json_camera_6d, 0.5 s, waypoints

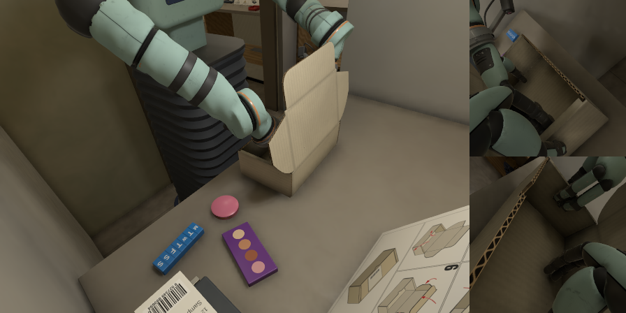R 127 19 632, 21 82 54, 85 -43 32, 63, tips 12 1 104, 17 76 106, 4 77 105. L 188 -96 698, 21 68 70, 60 -66 46, 6, tips 12 -28 104, 17 -47 105, 3 -48 106. Base. Camera 1286, -12 -76 -63
{"right": {"position": [0.127, 0.019, 0.632], "rotation": [-0.490, -0.387, 0.781, 0.846, -0.426, 0.320], "gripper": 0.063, "thumb": [0.012, 0.001, 0.104], "index": [0.017, 0.076, 0.106], "middle": [0.004, 0.077, 0.105]}, "left": {"position": [0.188, -0.096, 0.698], "rotation": [-0.773, -0.327, 0.545, 0.600, -0.657, 0.456], "gripper": 0.006, "thumb": [0.012, -0.028, 0.104], "index": [0.017, -0.047, 0.105], "middle": [0.003, -0.048, 0.106]}, "base": [0.000, 0.000, 0.000]}

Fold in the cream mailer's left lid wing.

{"right": {"position": [0.128, 0.028, 0.638], "rotation": [-0.490, -0.388, 0.781, 0.850, -0.413, 0.329], "gripper": 0.064, "thumb": [0.014, 0.001, 0.104], "index": [0.018, 0.080, 0.105], "middle": [0.004, 0.077, 0.105]}, "left": {"position": [0.188, -0.096, 0.697], "rotation": [-0.773, -0.328, 0.543, 0.600, -0.657, 0.456], "gripper": 0.019, "thumb": [0.012, -0.021, 0.104], "index": [0.017, -0.056, 0.105], "middle": [0.003, -0.056, 0.106]}, "base": [0.000, 0.000, 0.000]}
